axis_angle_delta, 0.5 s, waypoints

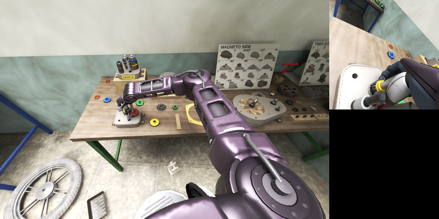R 602 -49 68, 1 0 -100, 91 41 1, 24, tips 13 18 105, 19 55 106, 5 55 106, -9 36 47, -18 35 43. Base. Head -29 49. Camera 120 -39 562, 58 -31 -75, -48 -88 0

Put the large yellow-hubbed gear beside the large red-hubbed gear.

position: 0.0 0.0 -0.1; rotation: -0.43 0.90 0.08 0.5; gripper: 3.9; thumb: 0.0 -0.5 0.0; index: 0.0 1.0 0.0; middle: 0.0 1.0 0.0; ring: 0.0 -0.2 0.4; little: 0.0 -0.1 0.4
base: 0.0 0.0 0.0
